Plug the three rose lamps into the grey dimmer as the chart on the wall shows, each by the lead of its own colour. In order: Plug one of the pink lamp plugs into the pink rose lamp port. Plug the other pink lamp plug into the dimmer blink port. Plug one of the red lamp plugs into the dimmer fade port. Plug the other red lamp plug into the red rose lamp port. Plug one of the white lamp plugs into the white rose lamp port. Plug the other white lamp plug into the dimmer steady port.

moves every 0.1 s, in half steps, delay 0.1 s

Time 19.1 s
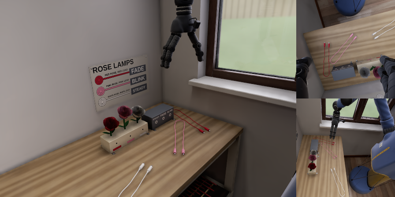C522 R534543462500600500411500455152t500408677i515590678m485590678e643438447

R498498496
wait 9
B498503500
B494511500
R498496494 B489522500
B484533500
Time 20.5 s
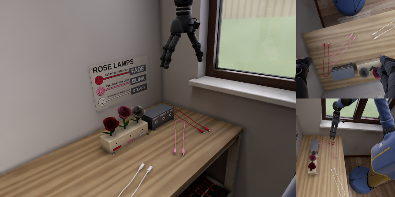C522 R533543461500600499411499455152t500408677i515590678m485590678e642438445

B479542500
B475549500
B473553500
B472555499
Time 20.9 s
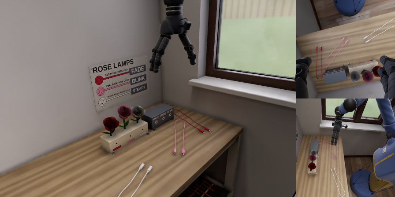C522 R521543444500600500411500455152t500408677i515590678m485590678e629438429

B472556499
B473554500
B475549500
B479542500
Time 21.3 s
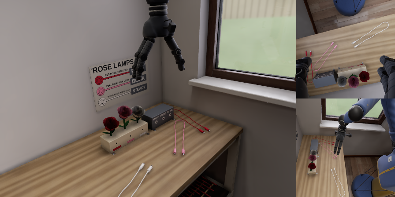C522 R505543422500600500411500455152t500408677i515590678m485590678e614438408

B483533500
B488523500
B494511500
hold
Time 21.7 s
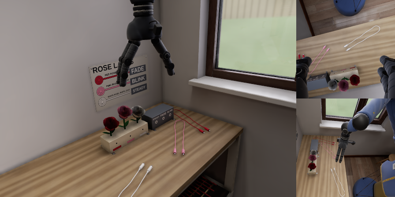C522 R495543409500600500411500455152t500408677i515590678m485590678e605439395

hold
hold
hold
hold
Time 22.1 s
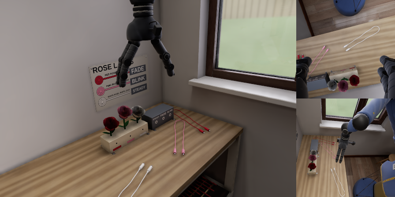C522 R496543409500600499411500455152t500408677i515590678m485590678e605439394

hold
hold
R502504500500494500500t500501500i500499500m500499500
R504512502500488500500t500510500i500490500m500490500
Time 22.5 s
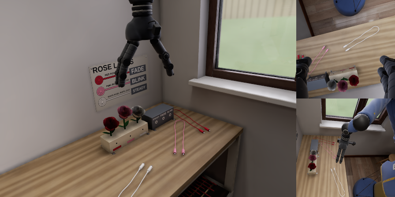C522 R495543409500600500411500455152t500408677i515590678m485590678e604438394

R506522506500480500500t500512500i500488500m500488500
R507528510500474500500t500511499i500489499m500489499
R507534512500468500500t500508499i500490499m500490499
R509536513502464500500t500507500i500489500m500489500
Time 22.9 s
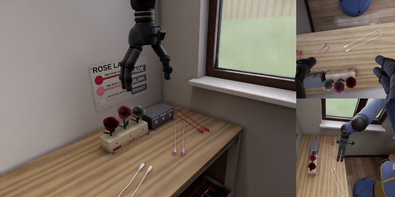C522 R497547411500600499418500443135t500420677i515578678m485578678e605440395

R511536513502464500500t500506500i500488500m500488500e506510508
R511536513500464500500t500506500i500488500m500488500e506508508
R511536515500462500500t500507500i500488500m500488500
R511536515502462500500t500508500i500488500m500488500
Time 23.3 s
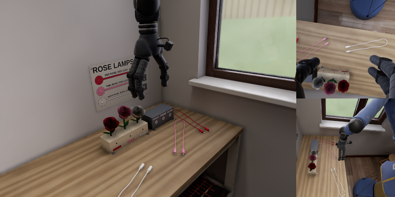C522 R499556414500600499437500423113t500429677i515564678m485564678e606442397

R511536515502464500500t500508500i500488500m500488500
R511536515500464502500t500509500i500488497m500488497
R511536515500464502500t500509500i500488492m500488492e503512510
R511536515502464500500t500510500i500487486m500487486
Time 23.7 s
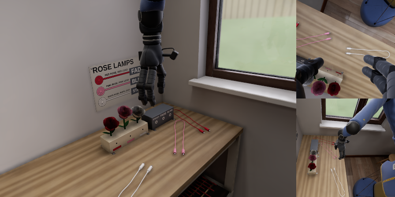C522 R502565418500600500461500408088t500438677i515549677m485549677e607445400

R511536515502462500500t500510500i500488486m500488486
R511536515500464500500t500511495i500489490m500489490
R513536515500464500500t500512489i500490495m500490495e508538531
R511538515502464500500t500512485i500491499m500491499e512544535
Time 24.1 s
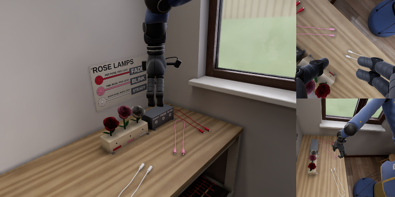C522 R505573422500600500489500401059t500451676i515532662m485532662e607447401

R513540517502464500500t500512487i500495500m500495500e507536526
R511536515502464500500t500510492i500495500m500495500e507536526
R509536513500464500500t500507497e510544531
R511538515500464500500t500505499e507538524
